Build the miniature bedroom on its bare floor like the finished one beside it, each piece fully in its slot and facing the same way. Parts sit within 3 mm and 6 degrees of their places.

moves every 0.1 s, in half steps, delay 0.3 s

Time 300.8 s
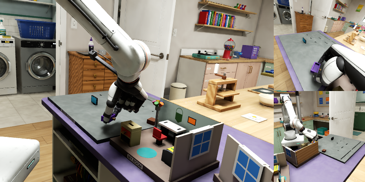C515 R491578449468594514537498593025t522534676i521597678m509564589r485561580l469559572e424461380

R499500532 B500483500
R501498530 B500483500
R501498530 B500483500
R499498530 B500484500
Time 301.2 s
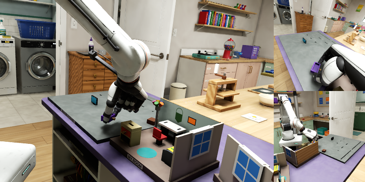C515 R491578450469594514537498593025t522534676i521597678m509564589r485561580l469559572e425462375

R497498528 B500485500
R499498528t500515497 B500486500
R501498526 B500487500
R499498524 B500487500
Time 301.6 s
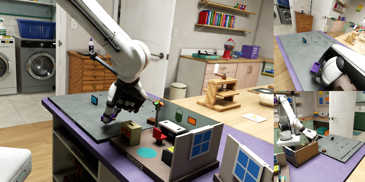C515 R491578449469594514537498593025t522534676i521597678m509564589r485561580l469559572e427462370

R498498522 B500488500
R500498518 B500489500
R500498518 B500490500
R498498516 B500491500
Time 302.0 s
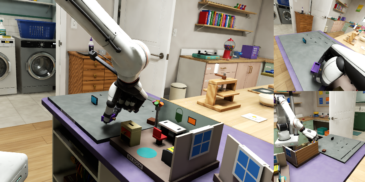C515 R491578450469594514537498593025t521534676i521597678m509564589r485561580l469559572e428463367

R499498514 B500492500
R499498512 B500493500
R499498510 B500494500
R499498506 B500496500
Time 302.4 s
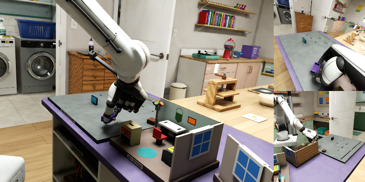C515 R491578450469594515537498593025t521534676i521597678m509564589r485561580l469559572e429464364

R500498504 B500497500
hold
R499498494
R493498491 B502500500
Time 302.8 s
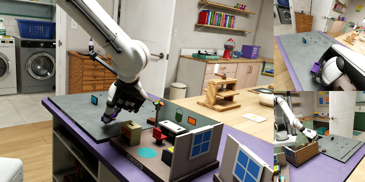C515 R491578450469594515537498593025t521534676i521597678m509564589r485561580l469559572e430464363

R486498495 B506500500
R480498498 B510500500
R478498500 B512500500
R474498497 B513500500
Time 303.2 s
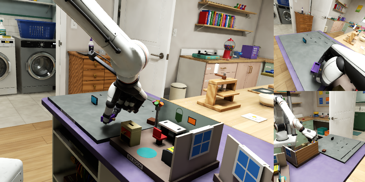C515 R491578449469594515537498593025t521534676i521597678m509564589r485561580l469559572e430463362

R476498498 B512500500
R478498498 B510500500
R484498500 B508500500
R490498499
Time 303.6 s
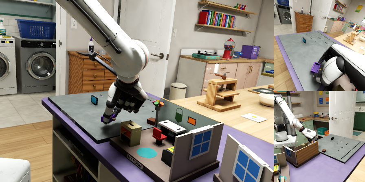C515 R491578449469594515538498593025t521534676i521597678m509564589r485561580l469559572e432462360

hold
hold
hold
hold
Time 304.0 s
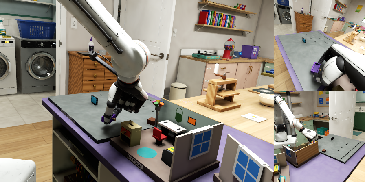C515 R491578449469594515537498593025t521534676i521597678m509564589r485561580l469559572e432462360

R500478496500504500500
R499458494500508500500
R499460486500520500500
R500476478500530500500
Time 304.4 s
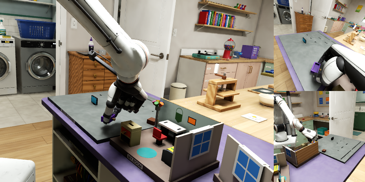C515 R491577448469594515538498592025t521534676i521597678m509564589r485561580l469559572e431462359

R503486474500536500500
R503488474500538500500
R501488474500536500500
R501488474500536498500
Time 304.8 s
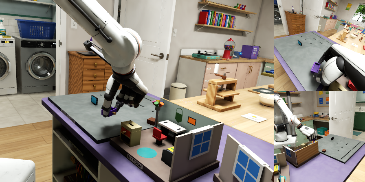C515 R492571445472594522557498582025t521534676i521597678m509564589r485561580l469559572e421460352

R501490476498538498500
R501490476498536500500
R500490478498532500500
R502492480498528500500
